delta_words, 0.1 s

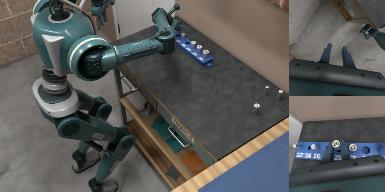R 124 1011 1524, 49 71 51, 72 0 -70, 19. L -295 1019 1635, 8 100 5, -45 8 -89, 30. Base. Camera 1884, -4 71 71, 100 6 0

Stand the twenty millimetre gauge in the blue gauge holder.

R right 1 down 8 tipaway 0 close 19 L right 0 B500500500
